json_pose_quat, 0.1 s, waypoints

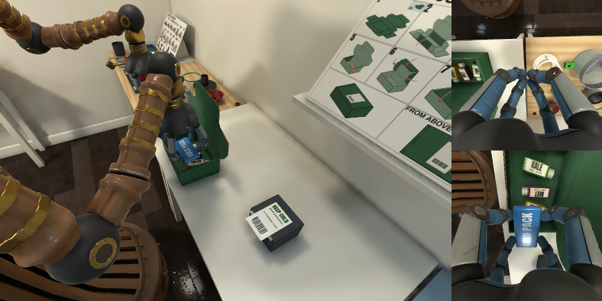R 510 -10 138, 10 0 -100, 75 -65 7, 75, tips 0 -48 178, 48 2 177, 2 46 177, -47 -2 178. L 475 323 176, 0 0 -100, -71 70 0, 5, tips 0 15 179, 13 1 180, 0 -10 180, -15 0 180. Base. Camera 367 -547 651, 36 62 -70, 88 -47 3
{"right": {"position": [0.510, -0.010, 0.138], "rotation": [0.019, 0.908, 0.416, 0.046], "gripper": 0.075, "thumb": [0.000, -0.048, 0.178], "index": [0.048, 0.002, 0.177], "middle": [0.002, 0.046, 0.177], "ring": [-0.047, -0.002, 0.178]}, "left": {"position": [0.475, 0.323, 0.176], "rotation": [0.001, 0.385, -0.923, -0.001], "gripper": 0.005, "thumb": [0.000, 0.015, 0.179], "index": [0.013, 0.001, 0.180], "middle": [0.000, -0.010, 0.180], "ring": [-0.015, 0.000, 0.180]}, "base": [0.000, 0.000, 0.000]}

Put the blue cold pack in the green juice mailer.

{"right": {"position": [0.512, 0.015, 0.136], "rotation": [0.014, 0.913, 0.406, 0.043], "gripper": 0.059, "thumb": [0.000, -0.037, 0.174], "index": [0.033, -0.012, 0.172], "middle": [-0.011, 0.033, 0.173], "ring": [-0.033, 0.011, 0.173]}, "left": {"rotation": [-0.001, 0.380, -0.925, 0.001], "gripper": 0.000, "thumb": [0.000, 0.011, 0.179], "index": [0.009, 0.000, 0.179], "middle": [0.000, -0.006, 0.179], "ring": [-0.011, 0.000, 0.179]}, "base": [-0.001, 0.000, 0.000]}
